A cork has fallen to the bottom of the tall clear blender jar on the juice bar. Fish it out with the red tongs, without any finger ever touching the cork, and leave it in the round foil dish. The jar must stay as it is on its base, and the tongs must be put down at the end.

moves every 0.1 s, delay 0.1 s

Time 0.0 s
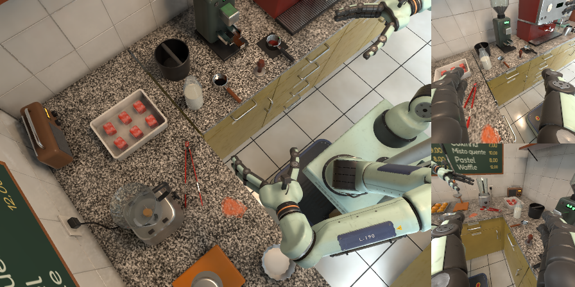C571 R611706419409523465465506593153t500408677i515590678m485590678e740668389 L531713313481545587598503519152t500592677i515409678m485409678e627665279

hold
L497503501499499501500t500496500i500504500m500504500
L492508503497498502500t500493500i500508500m500508500
L484517508494497504500t500490500i500510500m500510500
L475527512490495507500t500489500i500510500m500510500
L469533514487493509500t500490500i500510500m500510500
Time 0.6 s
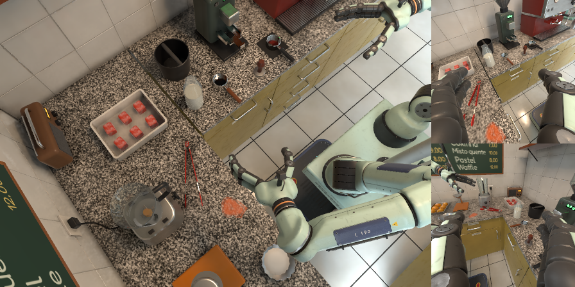C571 R611706419409523465465506593153t500408677i515590678m485590678e740668389 L524720316475551582597511523139t500582677i515420678m485420678e625664282

L466535515486493510500t500492500i500511500m500511500
L466536516486493510500t500494500i500511500m500511500
L466537516486492510500t500495500i500511500m500511500
L466537516485492509500t500494500i500511500m500511500
L466536515484493507500t500493500i500511500m500511500
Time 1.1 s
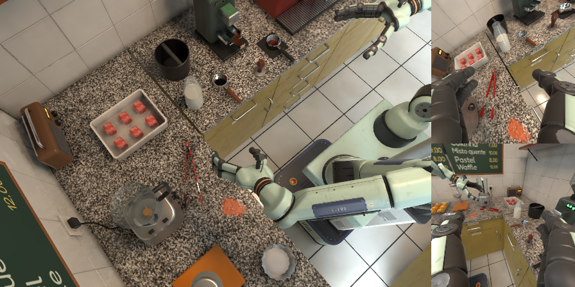C571 R611706419409523465465506594153t500408677i515590678m485590678e740668389 L506740324457563564590533528112t500571677i515436678m485436678e618662287

L465536515483494504500t500492500i500511500m500511500
L466535515482495501500t500492500i500511500m500511500
L470530514483496498500t500491500i500512500m500512500
L477522512486497497500t500491500i500512500m500512500
L481517509488497496500t500491500i500512500m500512500
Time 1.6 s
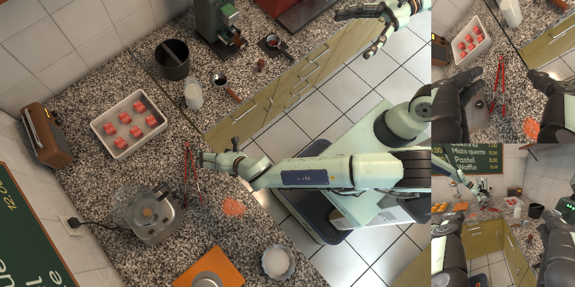C571 R611706419409523465465506594153t500408677i515590678m485590678e740668389 L490757331453579540588541523083t500559677i515453678m485453678e601662292

L483516508488498495500t500491500i500512500m500512500
L484515508489498495500t500491500i500505500m500505500
L485514507490499494500t500490500i500505500m500505500
L488512506491499494500t500490500i500503500m500503500
L488511505491499493500t500489500
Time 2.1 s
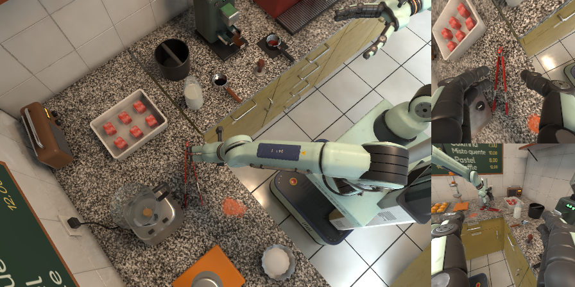C571 R611706419409523465465506594153t500408677i515590678m485590678e740668389 L482765334462589523592535518059t500545677i515463678m485463678e585665294

L489510505491499493500t500497499i500504499m500504499
L488510505491499493500t500499500i500501500m500501500
L487511506490499492500t500498500e458522488
L485513507488499491500t500495500i500502500m500502500e450528490
L483515506487499490500t500499500i500499500m500499500
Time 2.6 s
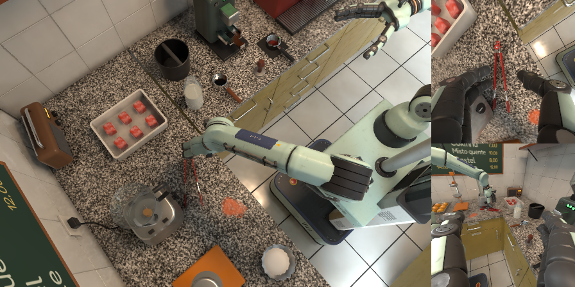C571 R611706419409523465465506593153t500408677i515590678m485590678e740668389 L476771337475597506596524514050t500538677i515466678m485466678e564675288

L483515508487499489500t500498500i500499500m500499500
L483516508486499488500i500499500m500499500
L482518509485499487500
L483518509485499488500
L487515508488500490500
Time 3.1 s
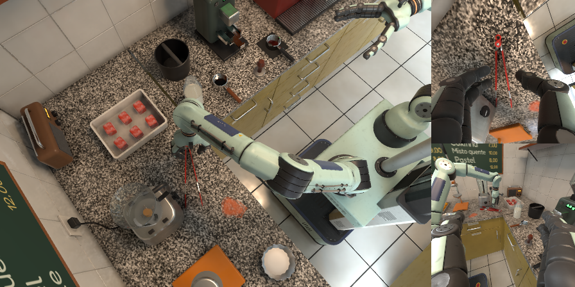C571 R611706419409523465465506594153t500408677i515590678m485590678e741668389 L467780340497598482599505513048t500537677i515465678m485465678e538695299

L492509505492500493500
L496504502
hold
L500500500499501500500
hold
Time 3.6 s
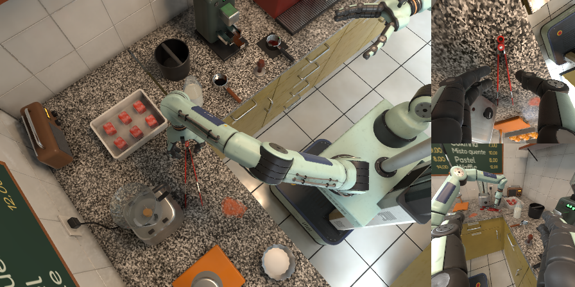C571 R611706419409523465465506593153t500408677i515590678m485590678e740668389 L465783341503597475599500513048t500536677i515465678m485465678e533701306

hold
L501507496501500501500t500499500i500501500m500501500
L501514492503500501500
L501522490504501500500
L501527490504501500500t500499500e497507483
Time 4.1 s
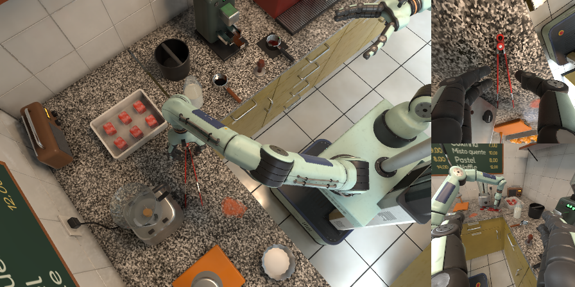C571 R611706419409523465465506593153t500408677i515590678m485590678e740668389 L465788339503597477599500512047t500536677i515466678m485466678e533701303

L501524494e496508487
L500517498
L500508501
L500503500
hold
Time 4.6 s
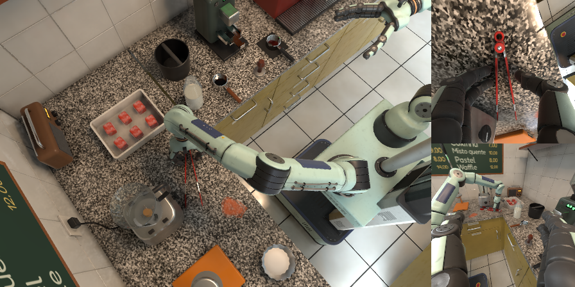C571 R611706419409523465465506593153t500408677i515590678m485590678e740668389 L465796338503598479599500511046t500535677i515466678m485466678e531704300

Lt500498500i500502500m500502500
Lt500494500i500505500m500505500
Li500505500m500505500
Lt500494500i500505500m500505500
Lt500494500i500505500m500505500
Lt500494500i500505500m500505500
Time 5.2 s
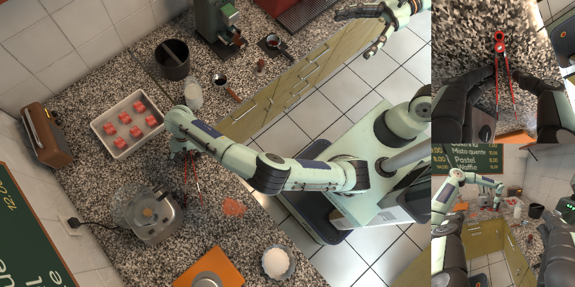C571 R611706419409523465465506593153t500408677i515590678m485590678e740668389 L465796338502598479599500511034t500529677i515471678m485471678e531704300

Lt500494500i500505500m500505500
Lt500499500i500505500m500501500
Li500505500
Lt500495498i500503499m500504499
Lt500486495i500508497m500511497
Lt500478492i500513495m500516495
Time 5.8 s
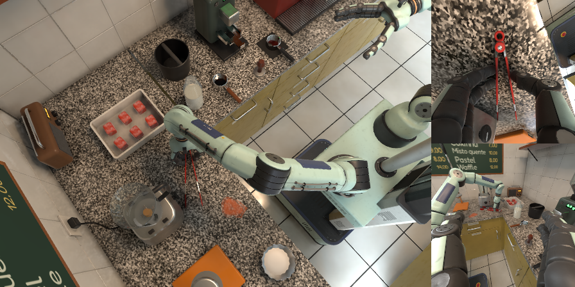C571 R611706419409523465465506593153t500408677i515590678m485590678e740668389 L465796338502598479599500511027t500525677i515477678m485474678e531703300

Lt500477491i500515494m500518494
Li500515495m500515495
Li500514496m500513496
L500498500t500492498i500510498m500508498
L500497500t500493498i500508498m500507498
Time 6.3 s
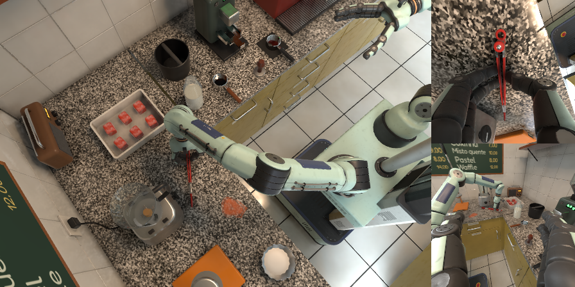C571 R611706419409523465465506593153t500408677i515590678m485590678e740668389 L465796338502598479599500511008t500514674i515483676m485483676e531703300

L500496500
L500495500t500490496i500509497m500508498
L500495500
L500496500
L500495500t500488496i500510497m500509497
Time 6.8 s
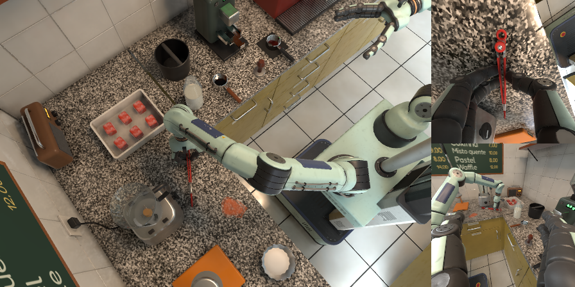C571 R611706419409523465465506593153t500408677i515590678m485590678e740668389 L465794338502598479599500511009t500515675i515484677m485483677e532703300

L500494500t500486495i500512496m500511496
L501494500t500484493i500513495m500512495
L501493500t500483492i500514494m500513494
L500488500t500482492i500515494m500514494
L500483500t500483492
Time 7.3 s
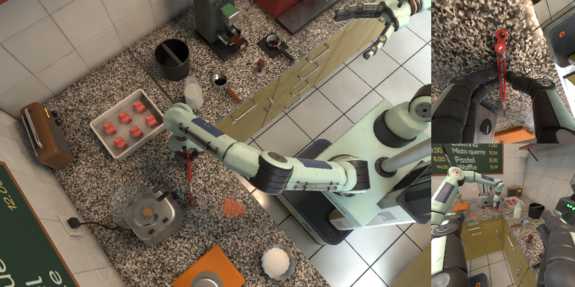C571 R611706419409523465465506593153t500408677i515590678m485590678e740668389 L465791338502598480599500511008t500514675i515484677m485483677e533701300

L500479500
L500478501
L500485501
hold
L500500499
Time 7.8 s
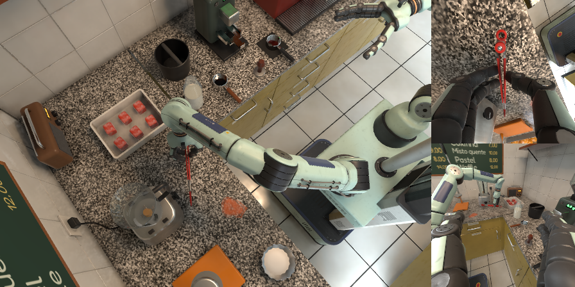C571 R611706419409523465465506593153t500408677i515590678m485590678e740668389 L465782338502598480599500511008t500514675i515484677m485483677e535698301

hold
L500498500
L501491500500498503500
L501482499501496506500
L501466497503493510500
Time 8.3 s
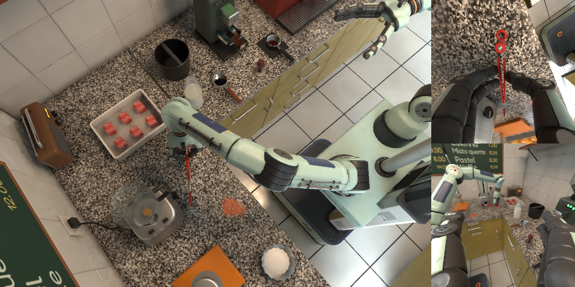C571 R611706419409523465465506593153t500408677i515590678m485590678e740668389 L465780338500598480599503513008t500514675i515484677m485483677e537695300

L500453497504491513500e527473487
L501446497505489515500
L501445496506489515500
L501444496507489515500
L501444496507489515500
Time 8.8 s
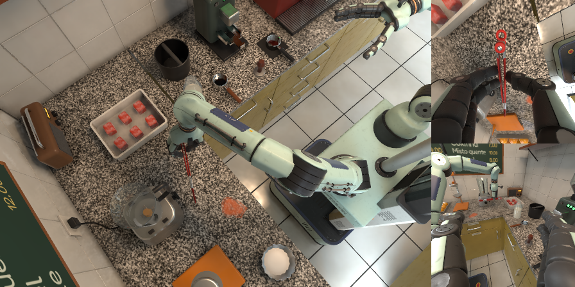C571 R611706419409523464465506593153t500408677i515590678m485590678e740668389 L465755336479597487592524532007t500514675i515484677m485484677e555680294

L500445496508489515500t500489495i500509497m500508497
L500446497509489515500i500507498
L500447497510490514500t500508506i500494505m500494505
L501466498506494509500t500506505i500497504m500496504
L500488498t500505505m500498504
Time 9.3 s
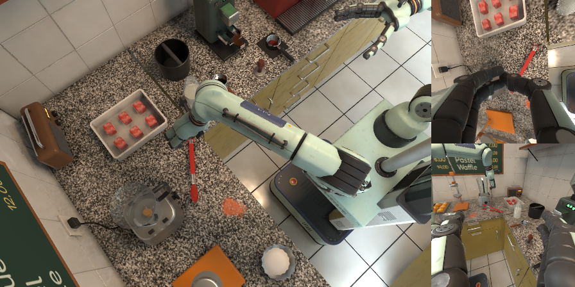C571 R611706419409523464465506593153t500408677i515590678m485590678e740668389 L464726334456589496575540553000t500506673i515491676m485490676e573670293

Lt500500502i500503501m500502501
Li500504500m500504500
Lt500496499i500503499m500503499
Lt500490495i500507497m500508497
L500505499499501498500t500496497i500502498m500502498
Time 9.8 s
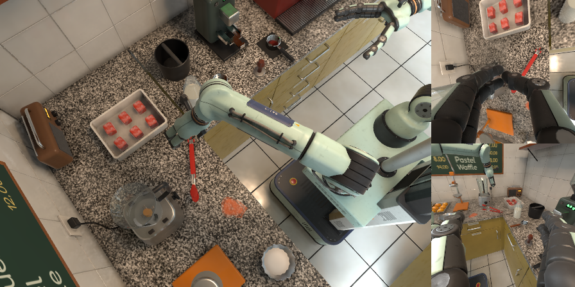C571 R611706419409523465465506593153t500408677i515590678m485590678e740668389 L464725334455589496574540554000t500507676i515492678m485492678e573670293

L501511498498502496500t500512500i500488500m500488500
L502522496495505493500t500521502i500481501m500483501
L504532495493508489500t500527502i500474502m500476502
L504540493492509487500t500521501m500481501
L504542493492510486500i500488500
